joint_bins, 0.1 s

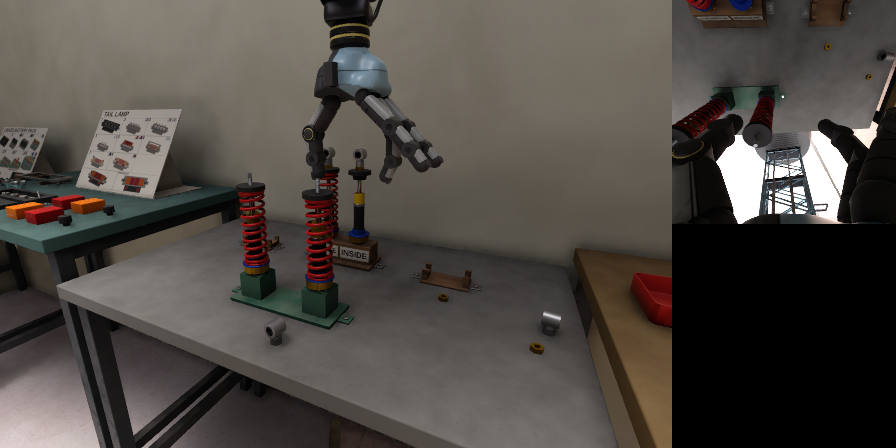R joints 18 28 18 107 -14 49 107, 675 -61 262, -3 -5 -100, -17 -98 5, 104, tips 0 -69 176, 30 125 157, 0 58 178, -30 125 157. Torso joints 510. Camera 141 -244 343, 89 35 -30, 37 -93 0

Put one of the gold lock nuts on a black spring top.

129 133 126 125 127 126 126 144 128 130 128 128 128 128 128 125 127 128 128 128 128
